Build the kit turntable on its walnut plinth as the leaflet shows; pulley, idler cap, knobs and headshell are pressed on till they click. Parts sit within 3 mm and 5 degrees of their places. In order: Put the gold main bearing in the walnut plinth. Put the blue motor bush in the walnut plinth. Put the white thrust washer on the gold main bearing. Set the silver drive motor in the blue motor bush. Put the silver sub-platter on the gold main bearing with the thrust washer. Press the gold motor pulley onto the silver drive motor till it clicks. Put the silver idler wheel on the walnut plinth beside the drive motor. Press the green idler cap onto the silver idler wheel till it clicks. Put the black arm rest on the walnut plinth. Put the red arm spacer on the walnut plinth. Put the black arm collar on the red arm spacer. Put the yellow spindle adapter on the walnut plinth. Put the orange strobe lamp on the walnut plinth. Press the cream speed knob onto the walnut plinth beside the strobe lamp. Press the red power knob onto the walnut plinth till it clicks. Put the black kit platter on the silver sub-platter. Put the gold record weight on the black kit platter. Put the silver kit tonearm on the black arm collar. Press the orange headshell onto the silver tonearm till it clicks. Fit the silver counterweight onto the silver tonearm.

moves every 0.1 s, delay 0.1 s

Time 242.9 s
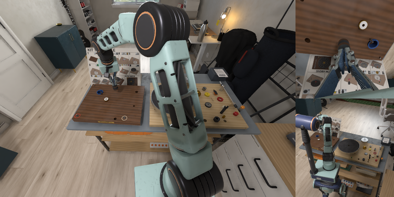C548 R441620390490597524408500461003e507527314

R440499513500489501500
R446505511501490501500
R454510510501491501500
R470514507501495501500
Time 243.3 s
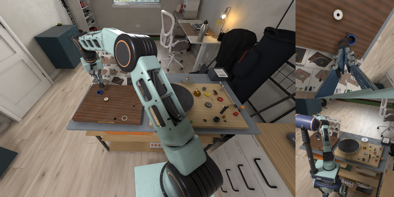C548 R420622394487597521414500449003e496540320

R485515504501498501500
R495509501501499501500
hold
R501499500
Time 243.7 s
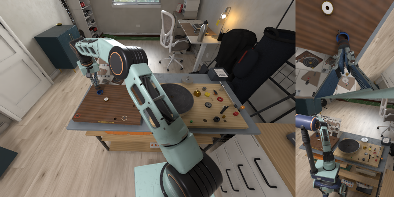C548 R414627396486597522416500445003e489548323

hold
hold
R500501500
R500504500
R501505500
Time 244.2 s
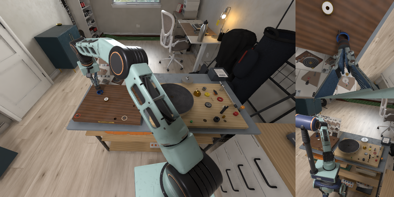C548 R414627396485597522416500445003e489548323

R501505500
R500505500
R500506499
R500505499
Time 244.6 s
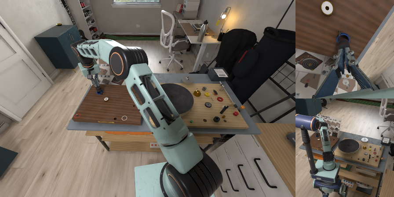C548 R414630396485597522416500445003e489549323

R501504500
R500505500
R500506500
R500505499
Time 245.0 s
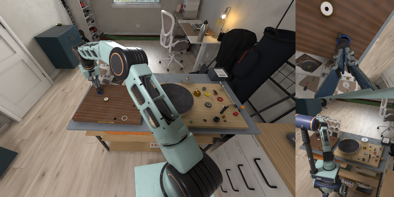C548 R414633396485597522416500445003e489549324

R500504499
R500504500
R500505500
R500505500
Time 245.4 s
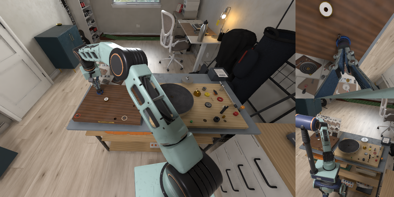C548 R414635396486597522416500445003e489550324

R500505500
R500505500
R500505500
R500505500
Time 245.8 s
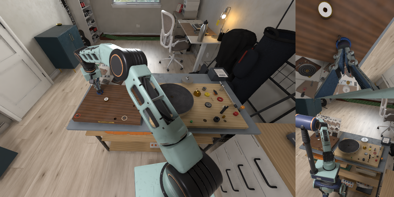C548 R414638396486597522416500445003e489551324

R500505500
R500505500
R500505500
R500505500
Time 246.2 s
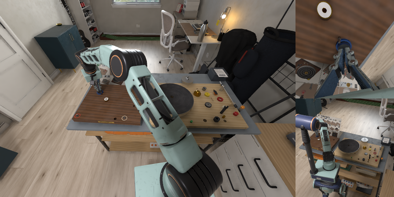C548 R414640396486597522416500445003e489551325

R500505500
R500505500
R500505500
R500503500
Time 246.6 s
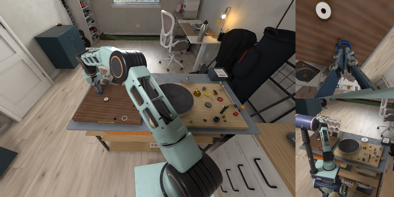C548 R414642396486597522416500445003e488552325

hold
hold
R500502500500500500514
R500502500500500500506
hold
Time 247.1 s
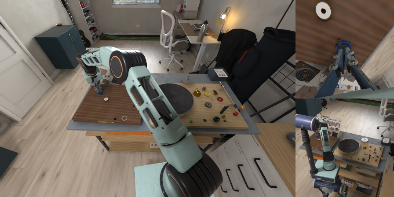C548 R414643396485596522416500445010e488552325

R500499500
R500490500
R500480501
R503477501
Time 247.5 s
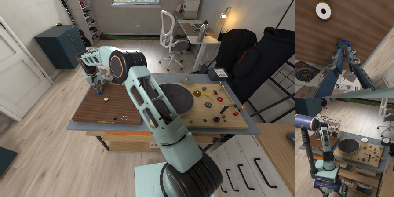C548 R414641395485596522416500445012e489551325

R509481502500501500515
R522486505500503500500
R536491508499506500500e524482501
R549494511499508500500e531479502
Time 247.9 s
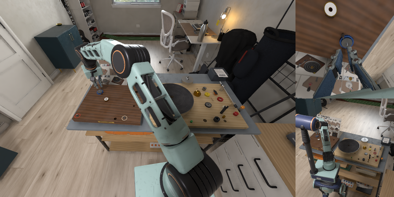C548 R419633397486596523415500447021e492546324

R557496513500508500500
R561497513500508500500
R562498513499509499500
R563498514499510499500
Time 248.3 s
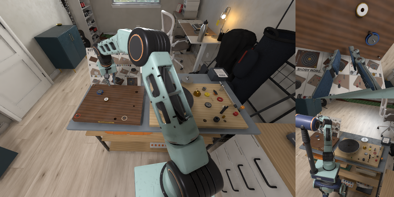C548 R442631402488596524409499457027e506537323

R562498515500509500500
R563498514500509500500
R563498514500509499500
R561498514499509499500
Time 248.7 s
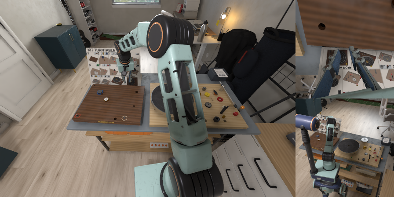C548 R469630408492596525404499471027e519530322

R562498514499509500500
R562499514500509500500
R562498514500509499500
R562498514500509499500e525502502
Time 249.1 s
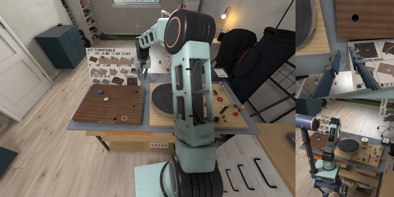C548 R500629415496596526401499486027e531528321

R562498514500510500500
R562499514500510500500
R562498514500509499500
R562498514500509499500
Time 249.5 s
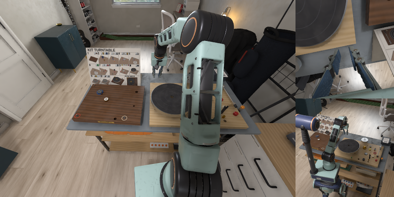C548 R523628421499597526400499498027e539529322

R561498515500509500500
R562499515500509500500
R562499514501509499500
R563498514501509499500
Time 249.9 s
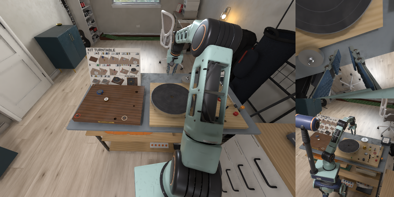C548 R550627427502597525401499512027e549535325

R561499514500509500500
R557503513500509500500
R548507511501507499500
R532511508501505499500
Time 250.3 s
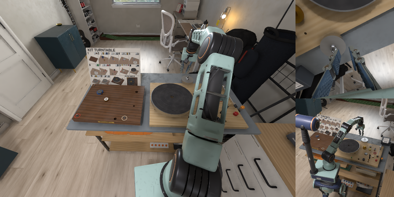C548 R577627433506597525403499525027e558544330

R519513505
R508509502
hold
hold
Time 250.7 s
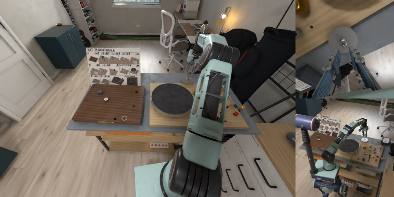C548 R587632435507597525404500529027e561551333

hold
R499508501
R500515501
R500519501
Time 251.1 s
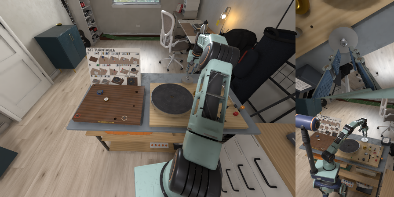C548 R587633435508596525404500529027e561551334

R500517500
R500514500
R500510500
R500506500
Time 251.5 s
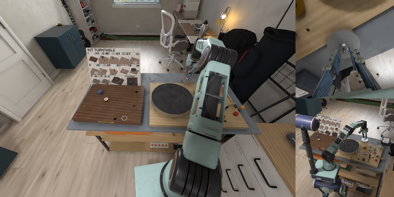C548 R587640436508596525404500529027e562554335

hold
R500501500
R500500500500501500473
hold
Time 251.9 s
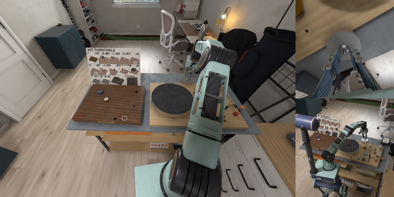C548 R587642436508596525404500529027e562554335

hold
hold
R500501500
hold
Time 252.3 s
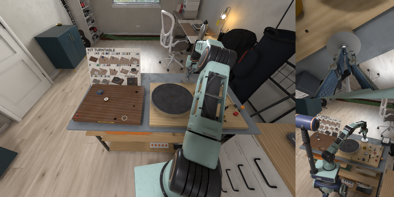C548 R587642436508596525405500530007e562554335

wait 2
R500490501
R499479501
R498467501
R494463498500499500500
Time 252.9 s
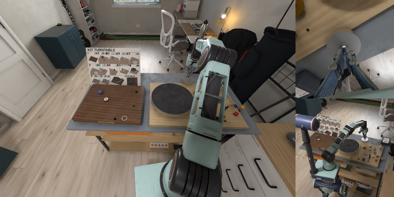C548 R587638435508597525405500530007e561553334

R483466494500497500500
R469474489500495500500e491471484
R455483483500493500500e487466480
R447489480500491500500e483467479
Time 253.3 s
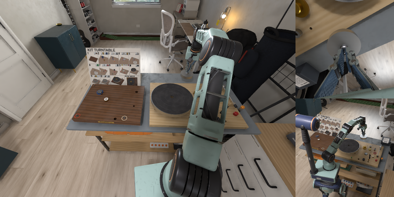C548 R579625433507596525403500526007e558544330

R443493478500491500500
R443495478499491500500
R442495478499490501500
R442496478499490501500
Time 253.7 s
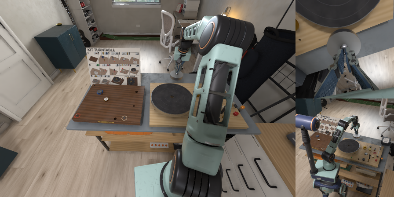C548 R556622424504596527401501513007e550530321

R443496478499491500500
R443495478499491500500
R443495478500491501500
R443495478500491501500
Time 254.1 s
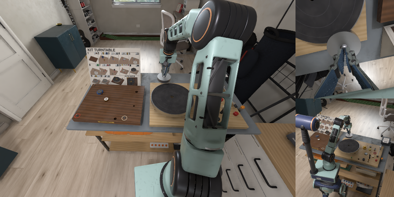C548 R530620414500597526400501499007e541523314

R443496478499490500500
R442496479499490500500
R443496479500491501500e487495494
R444496478500491501500
